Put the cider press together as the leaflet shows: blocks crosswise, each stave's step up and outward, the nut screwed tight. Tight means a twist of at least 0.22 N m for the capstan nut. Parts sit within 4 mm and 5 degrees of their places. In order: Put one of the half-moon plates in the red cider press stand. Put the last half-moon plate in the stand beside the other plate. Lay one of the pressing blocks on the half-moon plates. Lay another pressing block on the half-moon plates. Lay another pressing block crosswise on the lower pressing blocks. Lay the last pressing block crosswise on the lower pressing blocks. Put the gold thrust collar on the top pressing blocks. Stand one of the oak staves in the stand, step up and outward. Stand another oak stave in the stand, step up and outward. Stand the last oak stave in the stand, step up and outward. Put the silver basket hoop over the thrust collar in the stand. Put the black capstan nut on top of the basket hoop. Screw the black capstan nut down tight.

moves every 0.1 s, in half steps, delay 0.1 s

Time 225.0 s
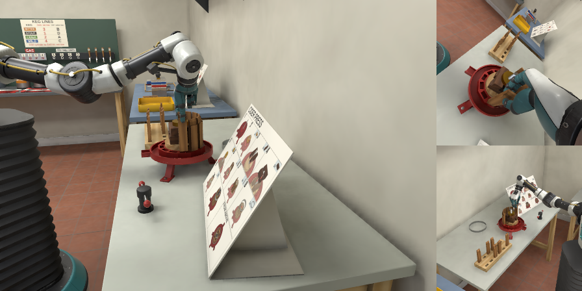C519 R469562502500600500478500597010t514534624i523559625m506558625r490543556l478542551e400530478

R493496504500498500500
R493496507500496500500
R493500510500494500500
R493504504
R493508501
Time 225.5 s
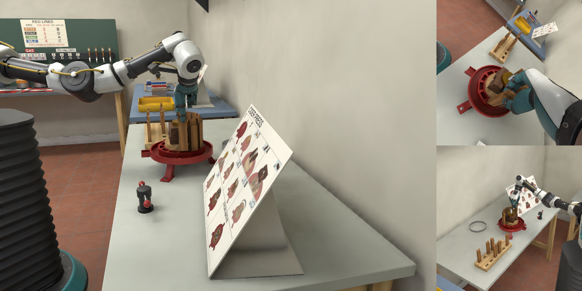C519 R469563503500600500475500597010t514534624i523559625m506558625r490543556l478542551e401529480

R493508498
R493508498
R493508498501500499500
R493508498
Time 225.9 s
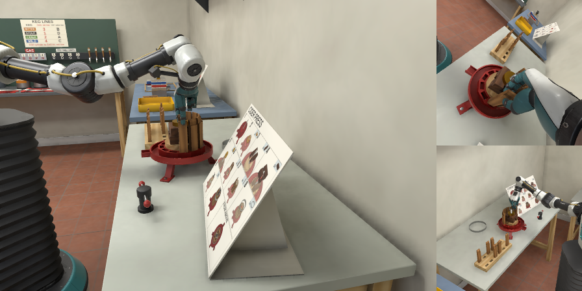C519 R469565504500600500474500597010t514534624i523559625m506558625r490543556l478542551e401530480

R493506498
R493506498
R493508498
R494508500
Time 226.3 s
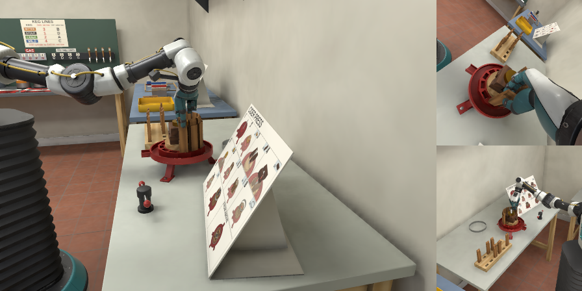C519 R469567503500600500474500597010t514534624i523559625m506558625r490543556l478542551e400531479

R494508500
R493506501
R492502500501502501500
R493496498500500500500
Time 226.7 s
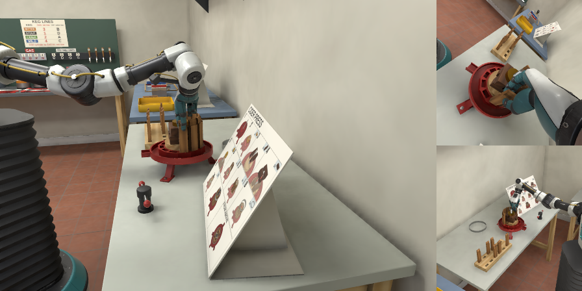C519 R469570504500600501474499597010t514534624i523559625m506558625r490543556l478542551e400532479

hold
hold
hold
hold
hold
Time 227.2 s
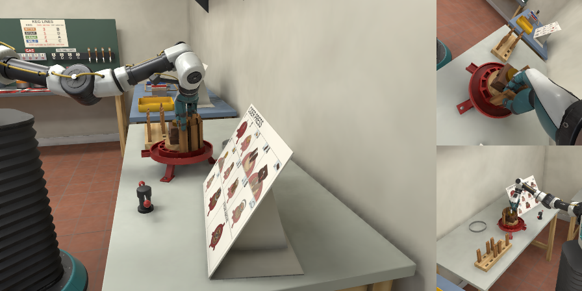C519 R469570503500600501474499597010t514534624i523559625m506558625r490543556l478542551e400532480

R493492498t499510497i500496499
R493488498t500504499i500498500m500497499
R494474500t500499500i500501500m500501500
R493458501501502499500t500497500i500503500m500503500
R490442504t500496500i500505500m500505500
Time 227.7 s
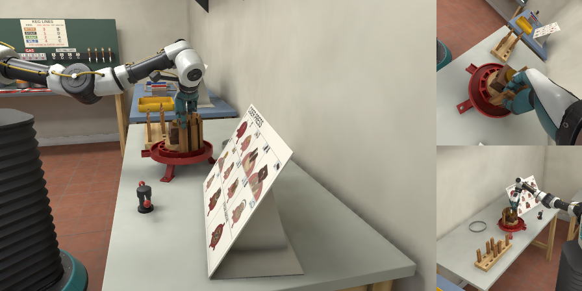C519 R470567503500600501474499597012t514532624i523559626m506559626r490543556l478542551e401531480

R487432507500504500500t500487500i500513500m500514500r500499502l500499501
R481440524501512499500t501489500i500512500m500513500r500500504l500498505
R473458542500520497500r500499504l500499504
R465476553500524497500r500497504l500500504
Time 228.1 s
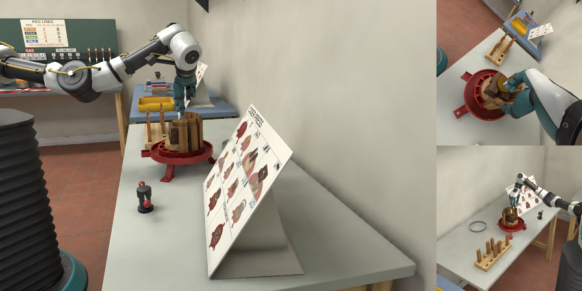C519 R468555507501600501480499598036t515521624i524572625m506572626r490542559l478540554e400529477

R463488563502528496500i500501500r500498504l501499504
R460498568503530497500r500499505
R456504578502534496500l501499503
R452510589502538496500
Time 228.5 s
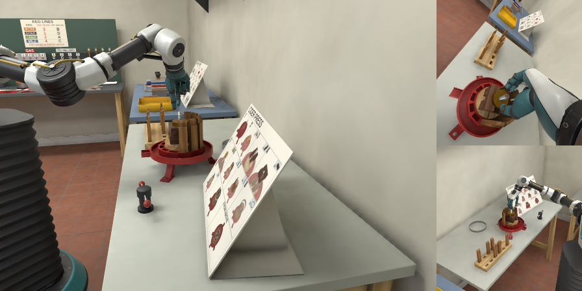C519 R460554521504600500503500600039t515520624i524574625m506574626r490540565l479539558e394524457

R448514596502540496500
R449516595502540496500
R452514592500538494500
R460512588500536494500
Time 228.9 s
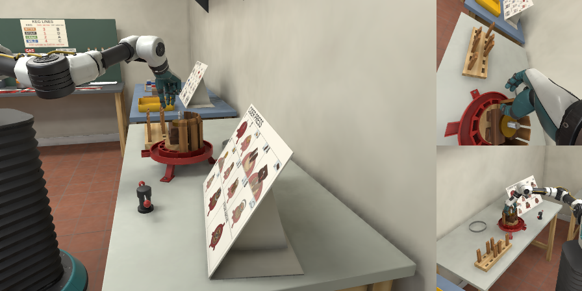C519 R450558540506600498530500595039t515519624i524574625m506574626r490540566l479539559e393530457

R461510584500534494500
R461510581499534496500
R458510578497534494500
R460510577496534496500
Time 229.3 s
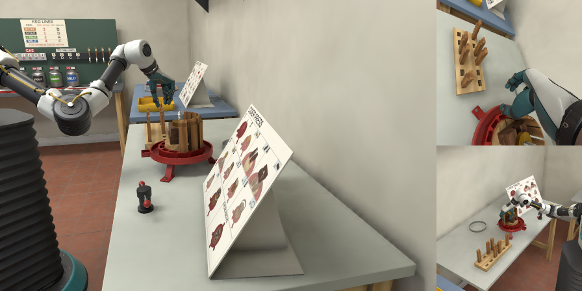C519 R443560557509600496553499585039t515519624i524574625m506574626r490540566l479539559e389559485

R460510574496532496500
R460512577496532496500
R455514584494536497500
R452514589494538497500
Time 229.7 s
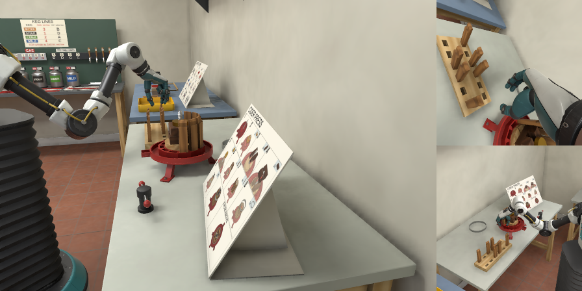C519 R435563573509599493572499569039t515519624i524574625m506574626r490540566l479539559e374572521

R451514591492538497500
R451516594492540497500
R451518594492540497500
R452520592493538496500
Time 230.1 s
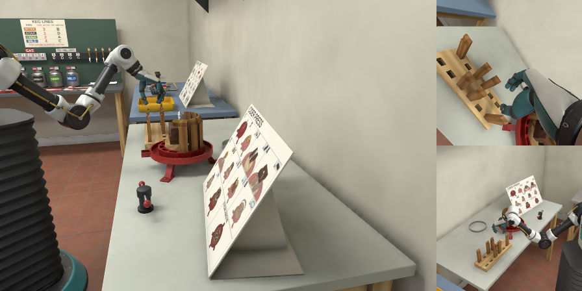C519 R425566591507599486589500546039t515519624i524574625m506574626r490540566l479539559e355569547

R454520588493536496500
R460520577494532497500
R470520556496524498500
R482516533499516499500
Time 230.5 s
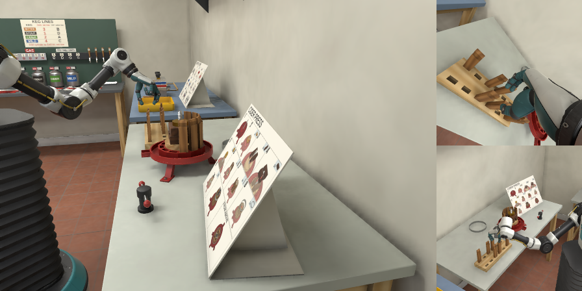C519 R417571607505598481597500525039t515519624i524574625m506574626r490540566l479539559e345562558

R491508514
hold
hold
R497496500
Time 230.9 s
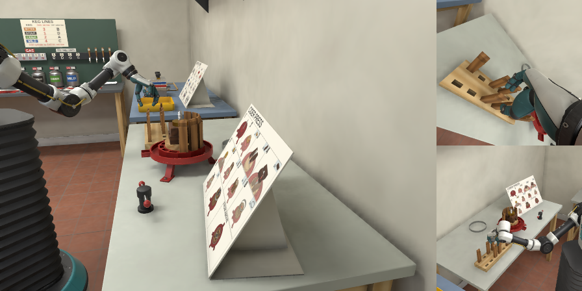C519 R416572609505598481598500522039t515519624i524574625m506574626r490540566l479539559e344561559

R497504500t500509501i500490500m500490500
R496524498497498500500t500512501i500488500m500487500
R496544496t500512500i500487500m500487500
R497546497t500506499i500494499m500494499
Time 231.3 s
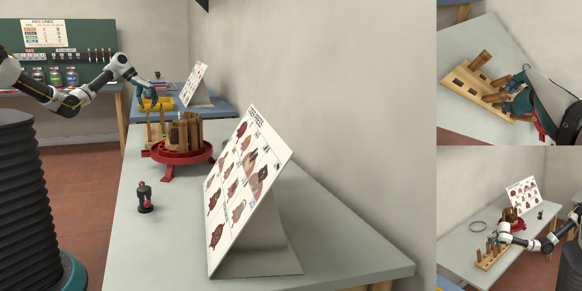C519 R416576609505598479597500523021t515528625i524564626m506564626r490540566l479539559e344562559

R497536497t500505500i500495500m500495500
R497516500t500504500m500497500
Rt500501499i500499499m500499499
R497498500t501506497i499497498m500497498r500500499l500500499
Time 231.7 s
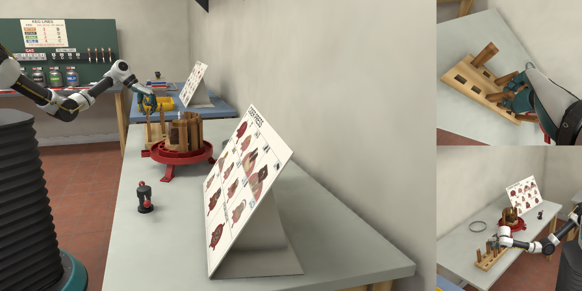C519 R416582609505598479597500523012t515532625i524559626m506559626r490540566l479539559e343565557

Rt501510496i499496498m500495497r500500497l500500497
Rt501511497i499495499l501500497
Rt501511497m499495498r500500497
Ri499494498r500500497l501501498
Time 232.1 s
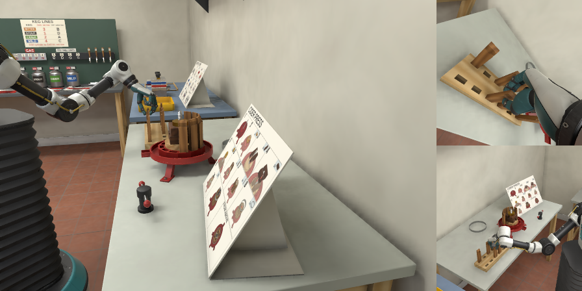C519 R416582609505598479597500523010t515534624i524559625m506558625r490540562l479539556e342565557

Rt501511497m499494498l500500498
Rr500500497l500500498
R497488500l500500498
R497472500r500501497l500501498
R497456500
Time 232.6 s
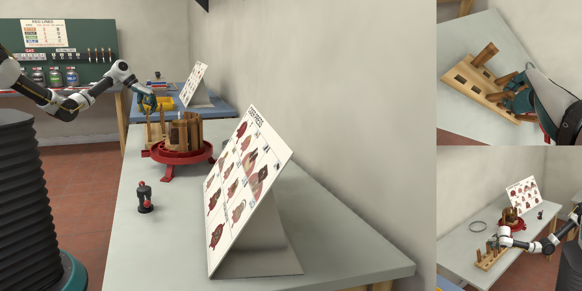C519 R416580609505598479597500523010t515533624i523558625m506558625r490540559l479540553e343565557

R500450500
R511452500501496501500r500501498l500501499
R527464499501492501500
R538472491501488501500
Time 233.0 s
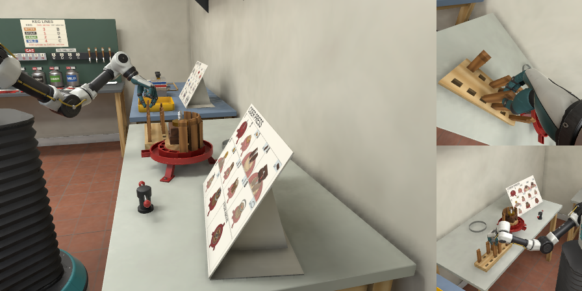C519 R419572609505598480597500525010t515533624i523558625m506558625r490541556l478541552e347561559

R536476474501482501500r499502499l500501499
R531474451503476500500
R532472429503470500500
R536470413501466499500
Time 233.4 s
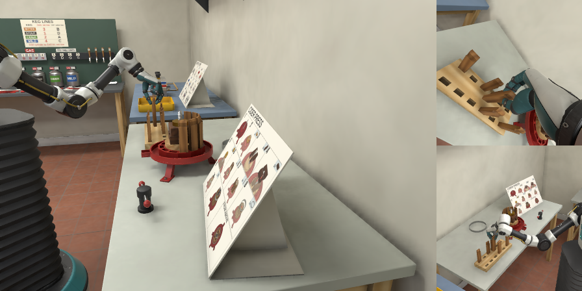C519 R427568600507598482591501540010t515533624i523558625m506558625r490543556l478542551e354564553

R543474406501464499500
R546484406500464500500
R551492408499462501500
R552500412499464499500
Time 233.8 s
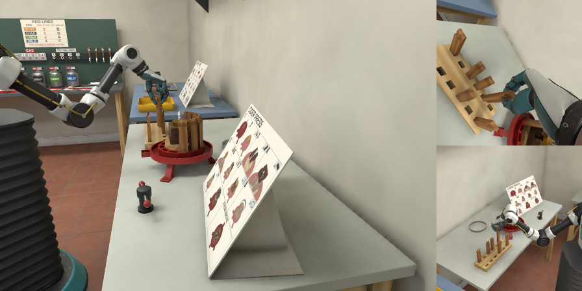C519 R437565581512598485578500563010t515533624i523558625m506558625r490543556l478542551e368569535

R547508422499466499500
R540512437499470499500
R529510455499476499500
R518508472501486499500
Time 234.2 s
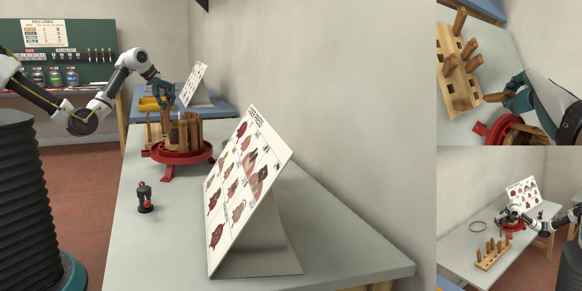C519 R446567567516598486562501578010t515533624i523558625m506558625r490543556l478542551e380569513

R505502487501494499500
hold
R497496500500500500500
hold
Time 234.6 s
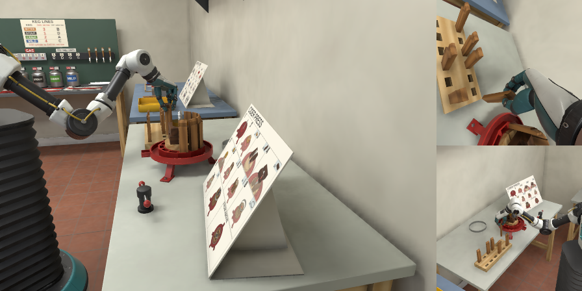C519 R447568566517598487560500580010t515533624i523558625m506558625r490543556l478542551e381569509

B501502498
Rt500512496 B506509489
B513521475
B522533460
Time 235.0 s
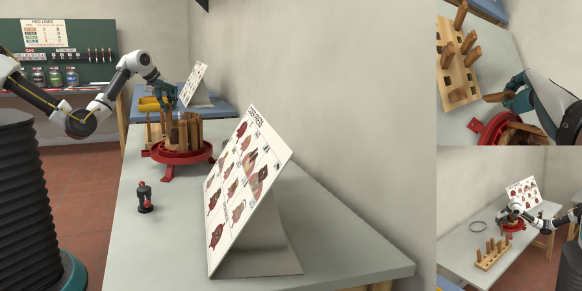C519 R448568563516598487563500578010t515534624i523558625m506558625r490543556l478542551e379569511

B528543449
B533549440
B535552436
B535551437
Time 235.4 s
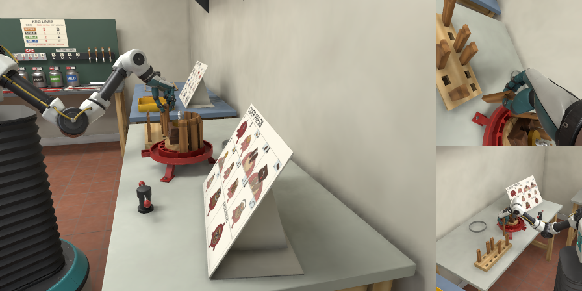C519 R445568559514598484575500566010t515534624i523558625m506558625r490543556l478542551e369569517

B532546443
B527540451
B519529465
B511518479
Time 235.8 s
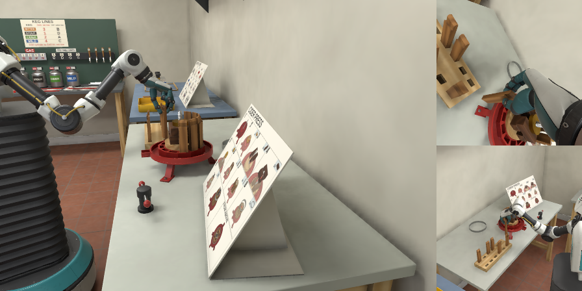C519 R444568555511598482583500555010t515534624i523558625m506558625r490543556l478542551e362569522

hold
hold
hold
hold
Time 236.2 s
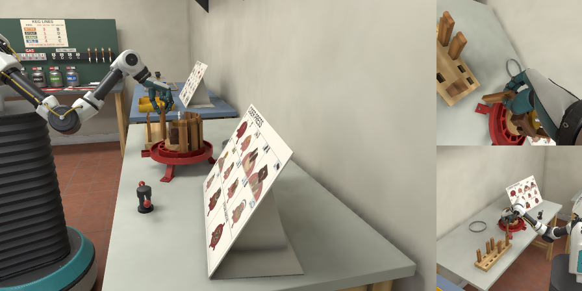C519 R444568553511598483584500554010t515534624i523558625m506558625r490543556l478542551e362569522

hold
hold
hold
hold
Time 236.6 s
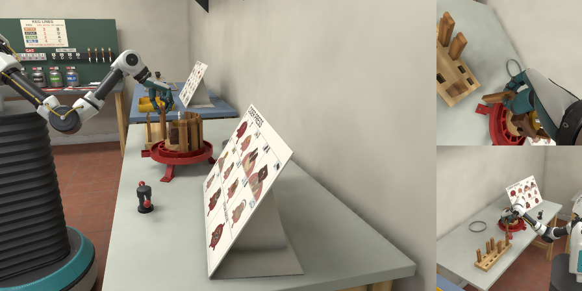C519 R444568554511598482584500554010t515534624i523558625m506558625r490543556l478542551e362569524

hold
hold
R489484491499494501500
R484470477499486501500
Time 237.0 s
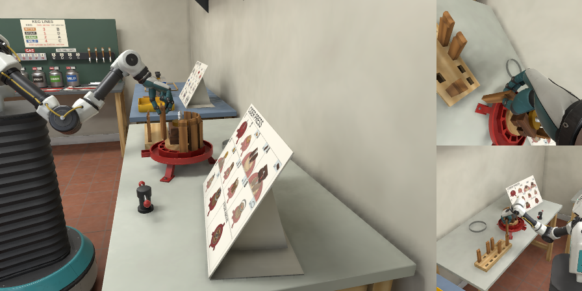C519 R443568553511598482583500555010t515534624i523558625m506558625r490543556l478542551e362569522

R483462447497480503500
R488466423496474504500
R492474414497472503500
R494484415499472501500
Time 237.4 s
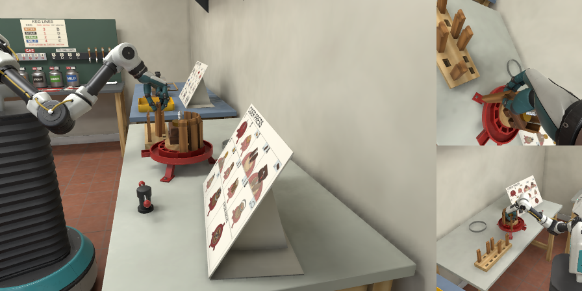C519 R441562539513597481573504568010t515534624i523558625m506558625r490543556l478542551e362558498

R496490418501472501500
R502492415501470501500
R509492411503470500500
R527492406504468499500
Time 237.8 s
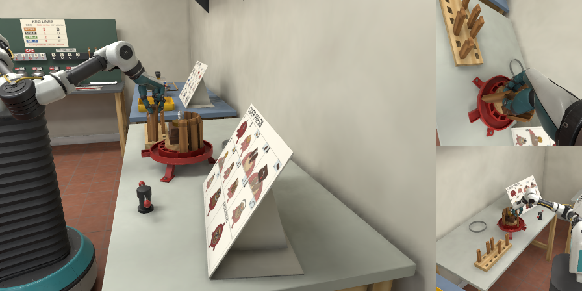C519 R442561524515598484559505581010t515534624i523558625m506558625r490543556l478542551e357540476

R542492405504470499500
R550498425504472499500
R549502453504476499500
R549502470501478499500
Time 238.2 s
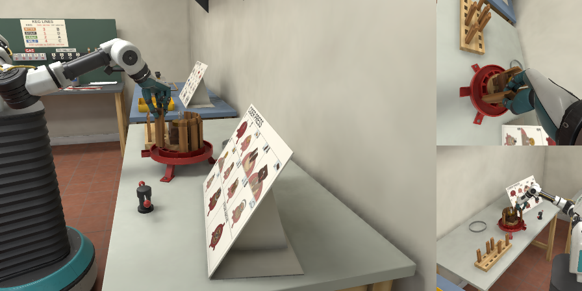C519 R452561506519598491540501592010t515534624i523558625m506558625r490543556l478542551e360535477

R540504478501482499500
R533504485500486500500
R519502491500492500500
hold
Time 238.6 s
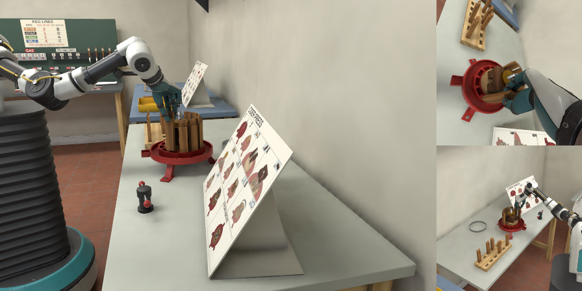C519 R460562503520598495530499596010t515534624i523558625m506558625r490543556l478542551e370537493

Rt501511497i499494498m500494497
R494496500499500499500
hold
hold
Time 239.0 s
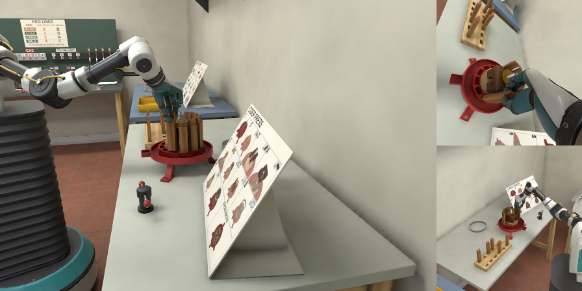C519 R460562503520598494529500596010t515533624i523558625m506558625r490543556l478542551e371537493

R498498504500498500500
R498500507500496500500
R498502510
R497504506499498499500
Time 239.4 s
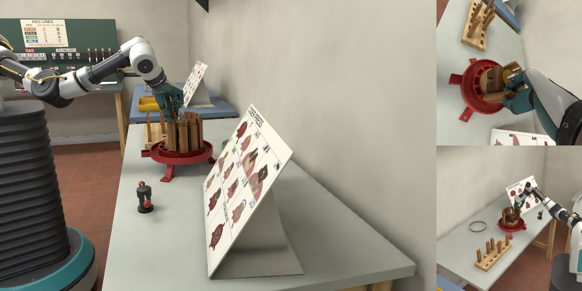C519 R460563504520598495528500596010t515533624i523558625m506558625r490543556l478542551e371536494

R496508501
R494508500
R494508500
R494508500
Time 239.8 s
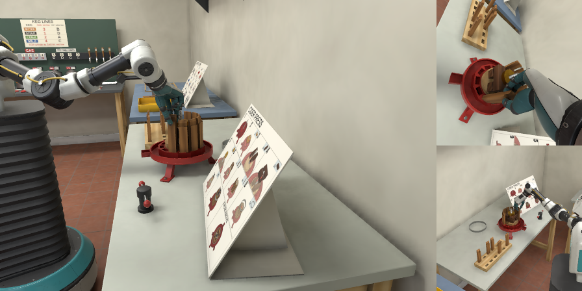C519 R460566504521598494527500596010t515533624i523558625m506558625r490543556l478542551e371538494

R494508500
R494506503
R494506503500500497500
R494508503
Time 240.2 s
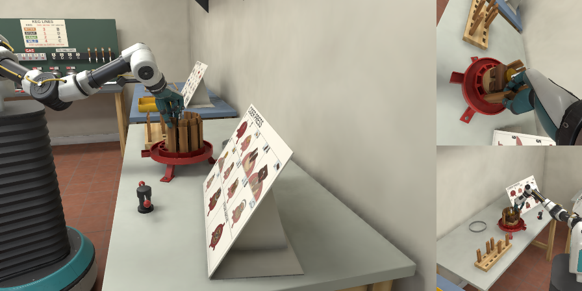C519 R460568504521598494527500596010t515533624i523558625m506558625r490543556l478542551e370539493

R494508500
R496508501
R496506501
hold
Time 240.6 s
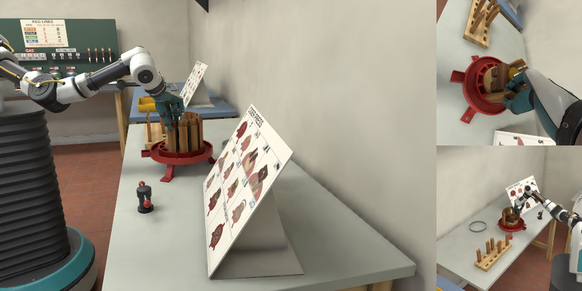C519 R460570504522597494527500596010t515533624i523558625m506558625r490543556l478542551e369540492

R496496501
hold
hold
hold
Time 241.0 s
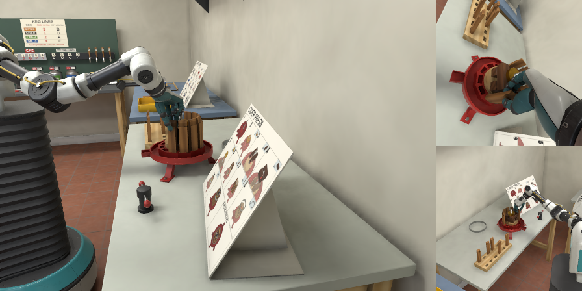C519 R460570504521598494527500596010t515533624i523558625m506558625r490543556l478542551e369540493

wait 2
R494494500t501508498i499496499m500496499
R494488500t500502500i500499500m500499500
R496476501t500498500i500502500m500501500
R496462501t500497500i500504500m500504500
R494446503t500494500i500507500m500508500r500499501l500500501
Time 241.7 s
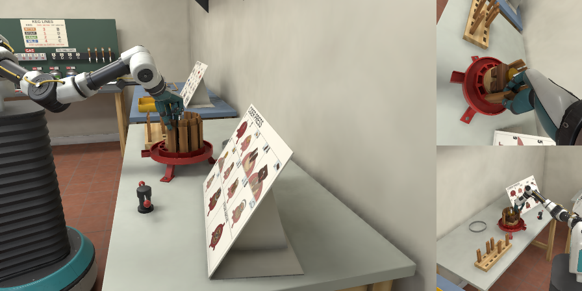C519 R460568504521598494527500596012t515532625i523559625m506559626r490543556l478542551e369539492

R493436507500504500500t500487500i500513500m500515500r500498504l500498504
R485442522500512503500t500490500i500511500m500512500l500499503
R475458543500520503500r500499506l501498505
R463478563501528504500i500503500l500500503
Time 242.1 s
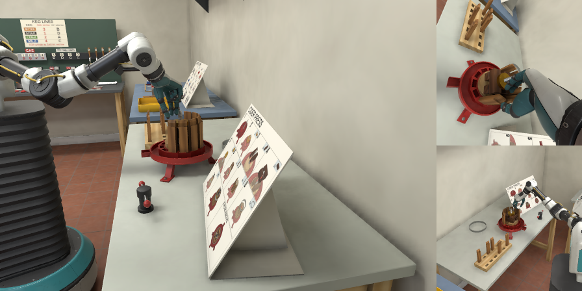C519 R459558506521598494530500595035t515521624i523571625m506572625r490541559l478541554e370537492

R457494577503534506500r500500502l500500503
R454506582505538509500r500500502l500500502
R454512585507538507500r500500502
R454514585507538507500l501500501
